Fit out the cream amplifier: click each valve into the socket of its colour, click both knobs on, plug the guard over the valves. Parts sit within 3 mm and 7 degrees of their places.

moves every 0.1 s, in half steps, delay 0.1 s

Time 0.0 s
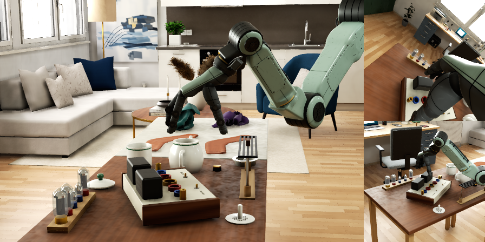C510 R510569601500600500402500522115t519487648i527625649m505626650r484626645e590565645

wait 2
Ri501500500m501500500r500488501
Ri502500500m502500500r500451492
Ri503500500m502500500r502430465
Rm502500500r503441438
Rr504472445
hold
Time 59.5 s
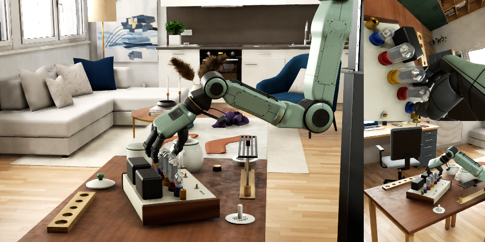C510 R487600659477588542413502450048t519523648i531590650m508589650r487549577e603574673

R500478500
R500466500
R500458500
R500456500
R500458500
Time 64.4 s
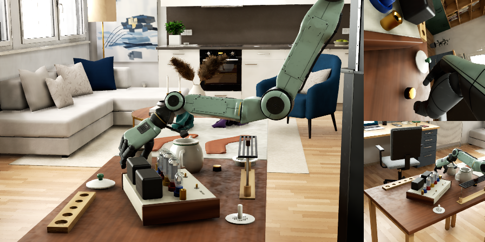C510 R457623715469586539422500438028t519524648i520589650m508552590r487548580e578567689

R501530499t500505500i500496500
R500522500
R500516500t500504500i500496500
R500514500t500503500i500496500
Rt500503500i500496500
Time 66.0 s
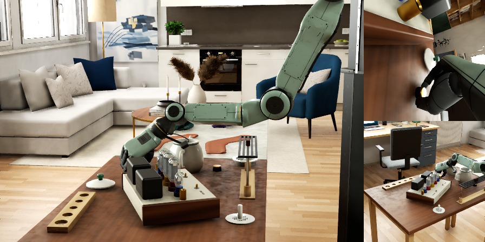C510 R457630715468586540422500438011t520534648i521578650m508552586r487549576e578566689

R500478500i501491498m500500496r500500497
R501464499500498500500i501490498m500500496r500500497
R504452499500494500500i501490497m500500496r500501497
R510436499500490500500m500500496r500501497
R518424496499488499500
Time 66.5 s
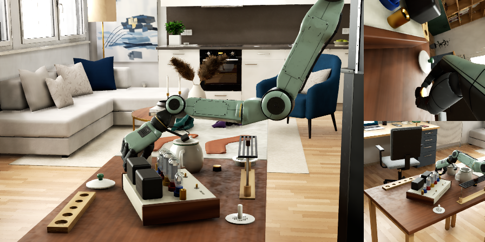C510 R458621715467586539424500435011t520534649i521577650m508552580r487549571e579567689

R533424490499484499500m500501498r500501497
R547432485500482500500
R562446475500482500500
R574462467500480500500t501510497m500501499r500502499
R580478456500476497500
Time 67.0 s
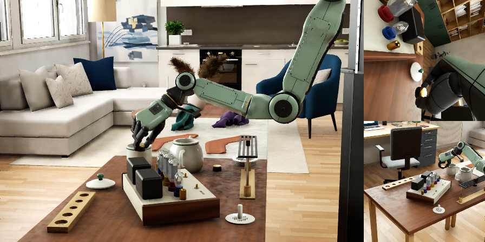C510 R470603710461586533435500424012t520534649i521577650m508553577r487550568e589571687

R580490444500476497500
R571498433499476499500
R564502423499474499500
R556506414499476499500
R548508411499478499500
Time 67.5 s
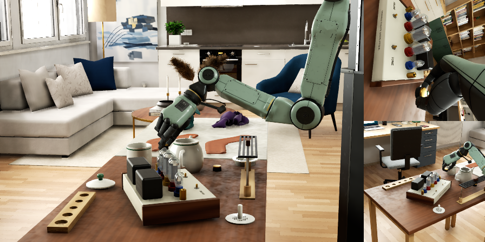C510 R490600691454586523455500411012t520534648i521577650m508554576r487552567e605574681

R543512413500480500500
R538516418500482500500
R535520432499488499500
R530520448499492499500
R522518465
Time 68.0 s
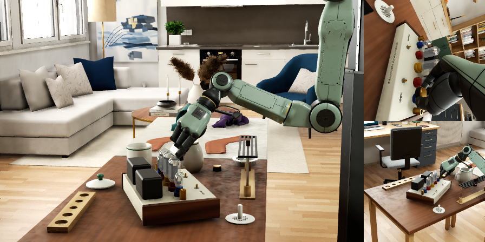C510 R501605669452586516469501405012t520534648i521577650m508554576r487552567e616575677

R516512479
R509508489
R503502497
hold
hold
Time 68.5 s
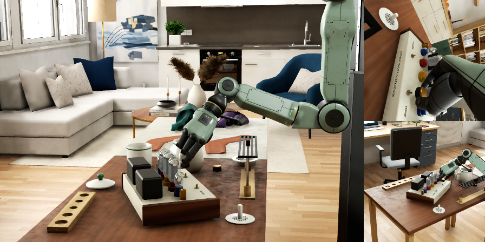C510 R504607665452586515470500405012t520534648i521577650m508554576r487552567e619575677

R500512500500498497500
R503524500501498496500
R503524500
R500520500
R500516500
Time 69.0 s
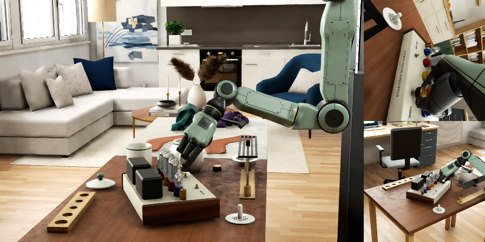C510 R504611665453587515471501404012t520534648i521577650m508554576r487552567e619575677

R500514500
R500512500
R500510500
hold
hold
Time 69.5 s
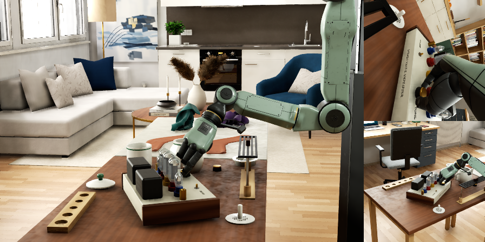C510 R504615665453587515471501404012t520535648i521577650m508554576r487552567e620575677

hold
Rt501508499i501493499
Rt500503500i500498500
Rt500499500i500501500
hold
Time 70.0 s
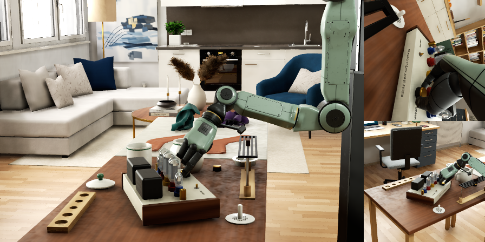C510 R504615665453587515471501404014t519533649i520579650m508554576r487552567e620575677

Rt500499499
Rt500499500i500501500
Rt500497500i499503500
Rt500495500i499505500
Rt500496500i499503500m500499503r500499502
Ri500502500m500499507r500497507
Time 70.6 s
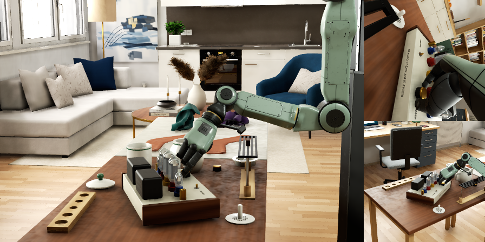C510 R504615665453587515471501404021t519529648i520583650m508553577r487552568e620575677

R500498500m500498509r500497508
R500490500i500501500m500500504r500498508
R500480500t500502500i500498500m500500507r500499506
R500478500t500504500i500495500
R499480499t500504500
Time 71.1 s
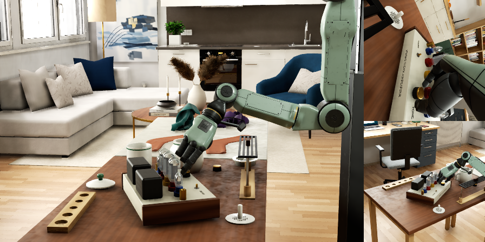C510 R504611665453587515471501404018t519530648i520582650m508552588r487548579e619575677

R499488499t500504500i500495500
R500498500499502501500t500503500i501495500
R500500500t500503500i501495500
R500500500499500501500t500503500i501495500
Rt500503500i500495500
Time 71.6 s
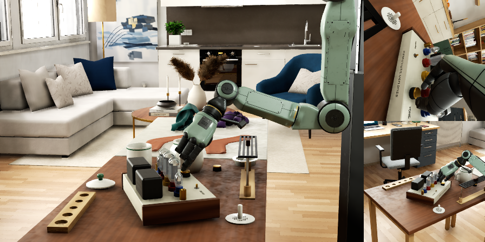C510 R504610665452587515470500404010t520535648i521575650m508552589r487548579e619575677

Rt500503500i500495500
R500502500t500504500i500495500
R500506500t500504500
R500508500t500504500
R500510500t500504500i500499500
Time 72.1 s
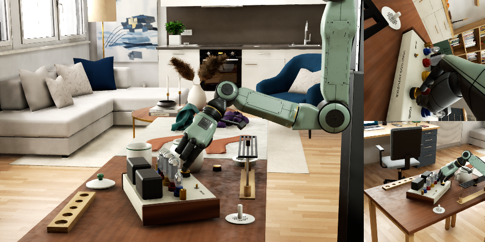C510 R504611665452587515471500404001t520540648i522569650m508552589r487548579e619575677

R501514501t500504500
R501522501t500503499i501496499
R501530501500500500500t501512496i502486495m500500497r500500498
R501536501t503521492i504477491m500499496r500500496
Rt504522492i505475490
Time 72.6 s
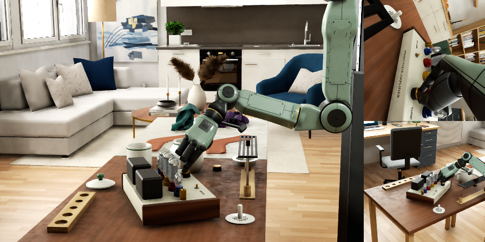C510 R504612665450586514471498404000t518544648i522567650m508552587r487548577e620575676

Rm500500496r500500496
R501534504m500500496r500500497
Rt504519493i504479491m500500496r500500497
Rt503517494i503481492r500500497
R501524504t503512496i503487495m500500501r500501500
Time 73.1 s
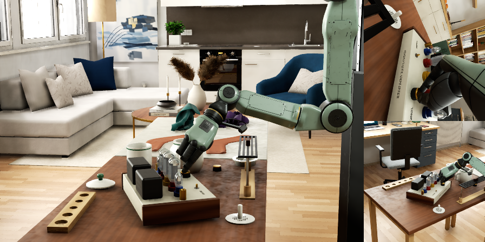C510 R504612664450585514471498404000t518544648i522566650m508551582r487548572e621575676

R501512504t502503499i501498498m500501504r500500505
R501490504t501497501i499505500m500501505r500499507
R500466503t501498501i499504500m500500503r500500506
R500436500t501494501i499507500m500500503
R503422500t500492500i499508500m499500503
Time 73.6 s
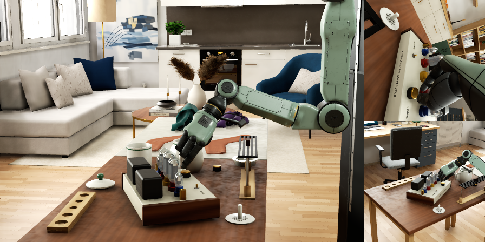C510 R504604665452586514471499404001t519541649i521572650m508552587r487548579e618575677

R500420500t500490500i499510500
R497424500t500489500i499510500
R497434500t500489500i499511500m500500501
R500446500t500491500
R500460500t500495500
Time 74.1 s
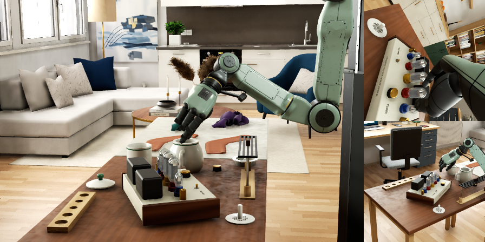C510 R504585665452586514471500404025t519526649i520587650m508552590r487549579e611575678

R500474500
hold
hold
R500500500
hold
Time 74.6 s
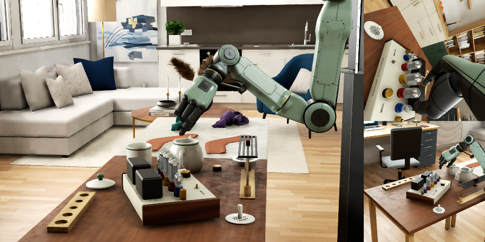C510 R504581665452586514471500404027t519524649i520588650m508552590r487549579e608575678

B499500500
B493500500
B482500500
B470500498
B460500496
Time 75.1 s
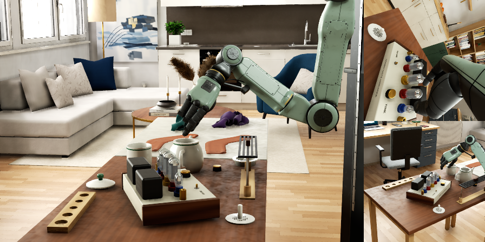C510 R510582667452587514471500404027t519524649i520588650m508552590r487549579e615575681

B452501495
B448501496
B447501499
B450500500
B455500500
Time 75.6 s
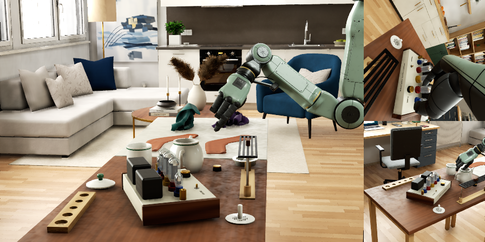C510 R537581680452586514471500404027t519524649i520588650m508552590r487549579e641575693

B463500500
B474500499
B487500500
hold
hold
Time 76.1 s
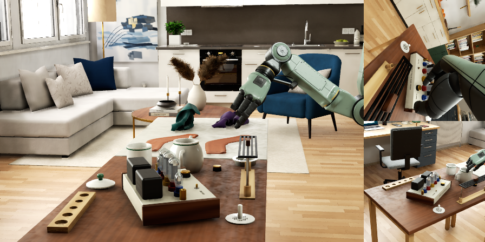C510 R548581686452586515470499405027t519524649i520588650m508552590r487549579e652575698

hold
hold
hold
hold
hold
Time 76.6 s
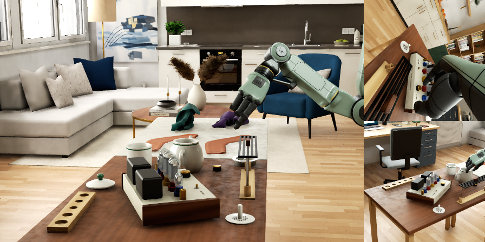C510 R547581685452586514470500404027t519524649i520588650m508552590r487549579e652575698

hold
hold
hold
R497500511
R493502524500498500500
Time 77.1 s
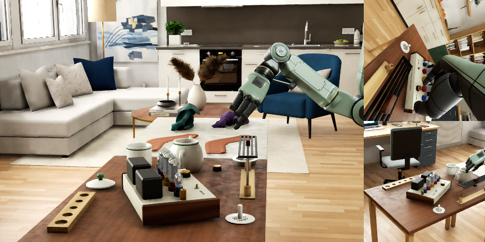C510 R547581686452586515470500404027t519524649i520588650m508552590r487549579e651575698

R488506539500496497500
R485510554499496496500
R481516566499496496500
R480526576500494494500
R478534580499490493500
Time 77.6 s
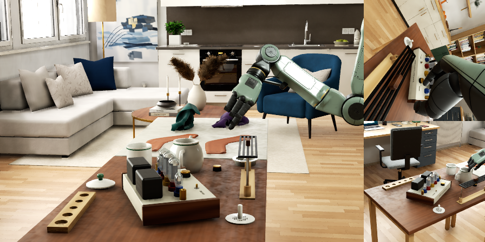C510 R543586702454588511475500403027t519524649i520588650m508552590r487549579e644574702

R477540582499490493500
R478548580500490492500
R480554576500490492500
R481558572500490492500
R481562566501492493500
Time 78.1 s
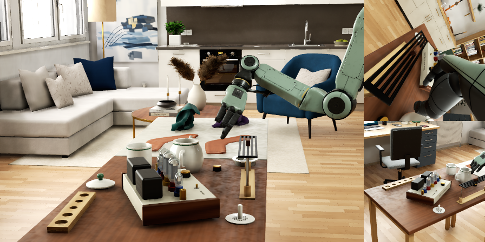C510 R537600723460592505486499401027t519524649i520588650m508552590r487549579e632570712

R484564558501492493500
R487564549501494496500
R491556537501496496500
R494546525
R496534516
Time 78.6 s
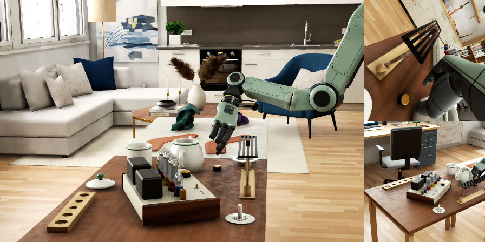C510 R534617736464593503491499400027t519524649i520588650m508552590r487549579e625566719

R499524510
hold
R500502500
hold
R500500500500498500500
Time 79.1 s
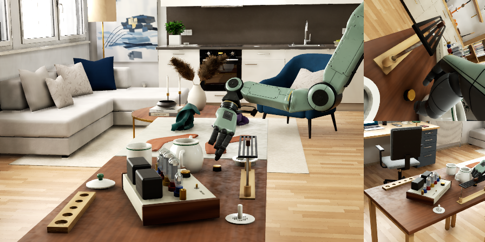C510 R533620737464593503491500400027t519524649i520588650m508552590r487549579e624566720

hold
R500500500
R500502500
R500510500
R501520501500502500500
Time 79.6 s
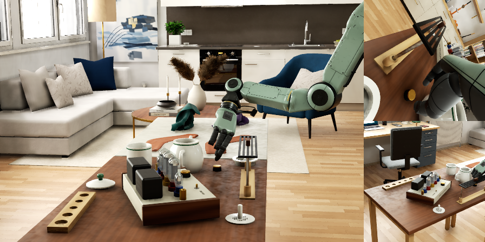C510 R533621737464593503492500400027t519524649i520588650m508552590r487549579e624566720

R501530501
R500534500t500503500i499499500
R500528500t500506500i500496500
R500520500
R500516500t500504500i500495500
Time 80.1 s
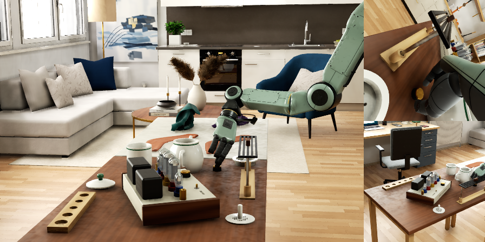C510 R533628737464593503491500400021t519529649i520586650m508552590r487549579e624565720

R500514500t500504500i500496500
R500508500i500496500
Rt500504500i500495500
R501500499501500499500t500504500i500495500
Rt500504500i501495500
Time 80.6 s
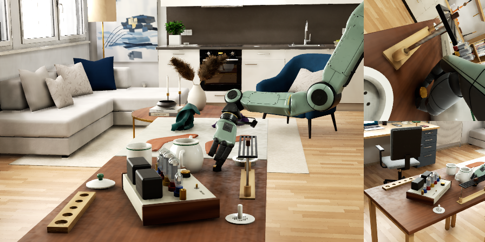C510 R534630737465593503491500400014t520533649i520580650m508552590r487549579e624565720

R500500500t500501500i500498500
Rt501505499i501495499m500500498r500500499
Rt501509497i501491497m500499496r500500496
Rt501510497i501490497
Rt501511497i501490497m500500496r500500496
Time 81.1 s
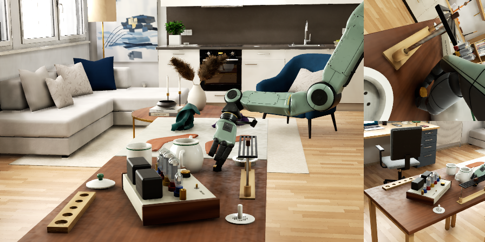C510 R534631737465594504491500400012t520534648i521578650m508551586r487549576e623565720

Ri501490498m500500496r500500497
R500498500m500500496r500500497
R500488500m500500496r500500497
R500474500m500500496r500501497
R500458500
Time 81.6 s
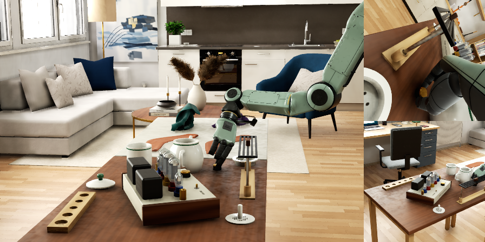C510 R533628737465593504491501400012t520534648i520578650m508552580r487549571e624565720

R500448497m500500497r500501497
R497448486
R495454472m500501498r500501498
R489462449
R482466428500502500500m500502499r499502499
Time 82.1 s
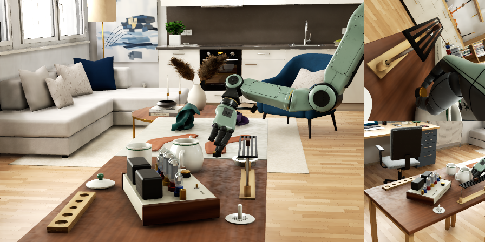C510 R532614731465593504491501400012t520534648i520578650m508553577r487551568e625567717

R480472414
R478476404499502501500
R477480399499502501500
R480484399
R480486399499502501500
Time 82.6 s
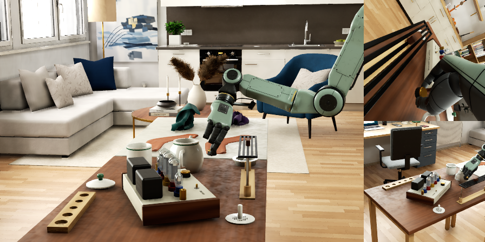C510 R526608704465594505489501401013t520534648i520578650m508554576r486552567e625568707

R478488398
R477490397499502501500
R477490397
R477492399499502501500
R477494399
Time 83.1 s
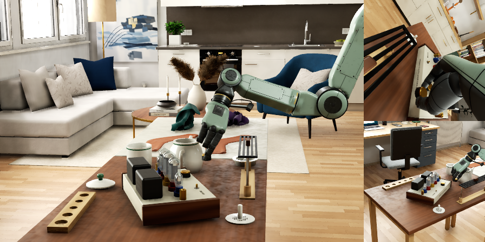C510 R520605676465593506486501401013t520534648i520578650m508554576r486552567e623568699

R478496398497502500500
R478498398
R477500402499502501500
R478502406
R482502419
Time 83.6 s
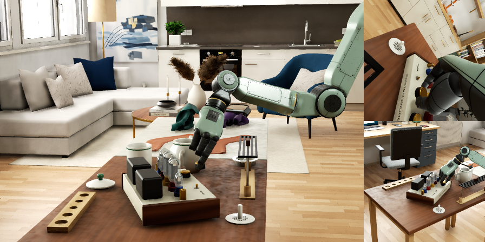C510 R514605648465594506485501401013t519534648i520578650m508554576r486552567e617565689

R485504436
R489504455
R493506470500502500500
hold
R499500499
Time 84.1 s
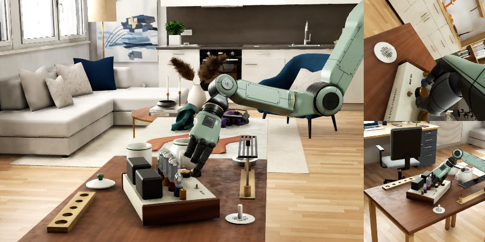C510 R511606636465594507483501401013t520534648i520578650m508554576r486552567e613563684

R500500500499498501500
hold
hold
R503516503500500497500
R504530504
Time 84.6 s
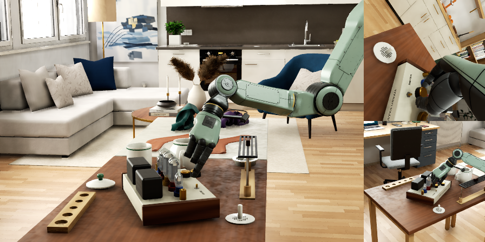C510 R511608636466594506484500401013t519534648i520578650m508554576r486552567e613563685

R503528503
R500520500
R500516500
R500514500
R500512500
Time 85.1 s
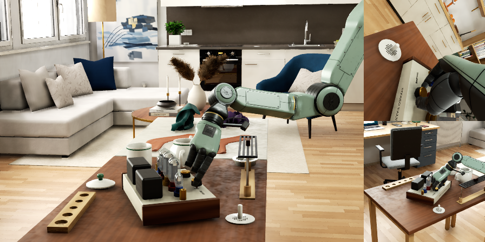C510 R511614636466594506484500401013t519534648i520578650m508554576r486552567e614563685

R500508500
R500504500
hold
hold
Rt501505499i501495499
Rt500501500i500500501
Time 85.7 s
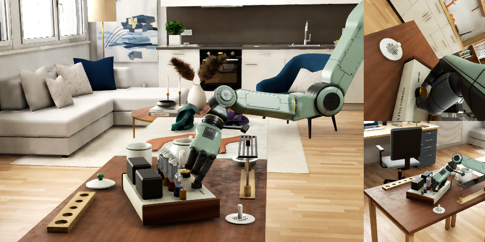C510 R511615636466594506484500401013t520534648i520578650m508554576r486552567e614563685

Rt500499500i500501500
hold
Rt500499500i500501499
Rt500499500
Rt500495500i499505500m500500501r500500501
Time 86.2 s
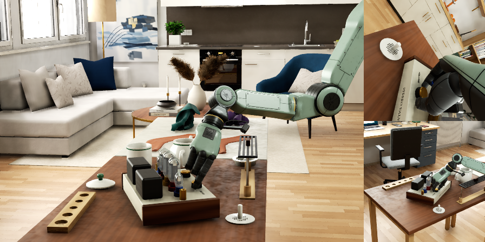C510 R511615636466594506484500401016t519533648i520580650m508554576r486552567e614563685

Rt500495500m500499506r500498505
Rm500500507r500499506
Ri500501500m500500507r500499506
R500494500m500501504r501499506
R500484500r501498505
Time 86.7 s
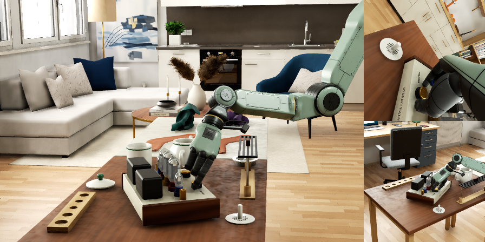C510 R511615636466594506484500401023t519528648i520585650m508553584r486551574e614563685

R500478500t500504500i500496500m500499505r500498505
R499478501i500495500
R497484500t500504500i500494500
Rt500504500i501494500
Ri501494500
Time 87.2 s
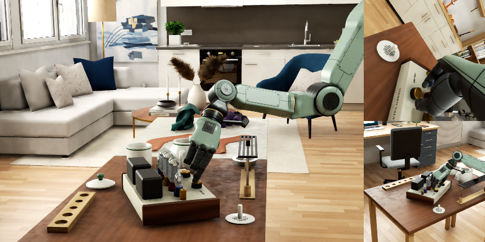C510 R511610636466594506484500401015t519532648i520580650m508552589r486548580e614563685

R501500499501500501500t500503500i501494500
Rt500503500i500494500
R501500501t500504500i500495500
R501502501499500501500t500504500i501494500
R500504500t500504500
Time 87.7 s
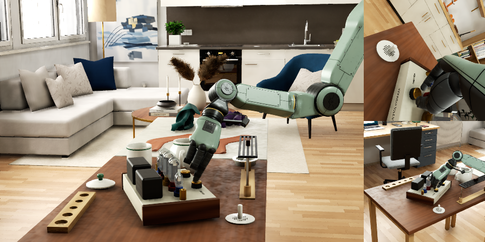C510 R511610636465593506484501401006t520537648i521571650m508552589r486548580e614563685

R500506500t500504500
R500508500t500504500
R500514500t500504500
R500520500t500501500i500497499
R500528503t501508497i502490496m500500498r500500498
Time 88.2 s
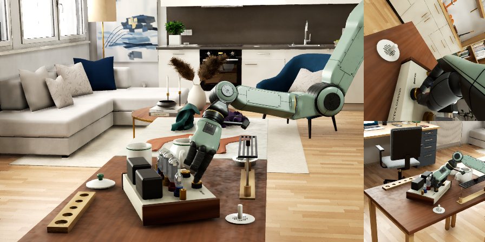C510 R511611636464593505484500401000t520542649i522567650m508552589r486548580e614563685

R500536503t502516494i503482493m500500496r501500496
R501540504t503519493i504479492
Rt503522492i504477490m500500496r500500496
Ri504477490m500500496r500500497
Rm500500496r500500497
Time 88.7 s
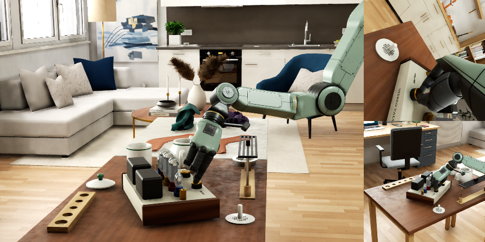C510 R510611636462593504484498401000t521542648i525566650m508553584r487548575e614563685

Ri501478490m500500496r500501497
R506532506t501520493i501480492m500500499r500500498
R504518504t501511496i501491496m500500503r500500502
R503494506t501501500i500502500m500500503r500499506
R504466507t501494501i499510500m500500508r500500507
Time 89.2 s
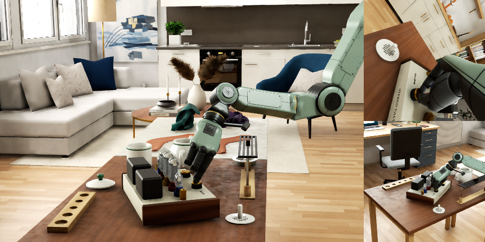C510 R511612636464593505484499401000t519543648i522567650m508552582r487548573e615564685

R513440516503500500500t501487501i498514500
R524428530503500503500t500486501i498515500m500499504
R538434547501500504500t500488500i498512500m500500502r500500501
R548446563501500504500t500489500i499510500
R555456573501498504500t500491500i499509500
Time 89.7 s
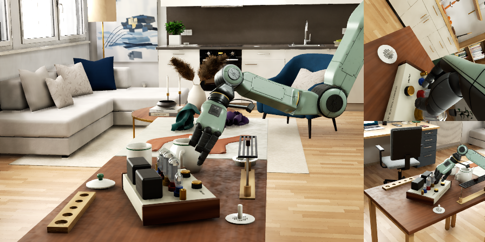C510 R517595645462592506484500401021t519529649i520585650m508552589r487548580e621567689

R560464578500498506500
R566472581501500507500t500497500
R567480583503500506500
R564486583503498506500
R563490584503498506500
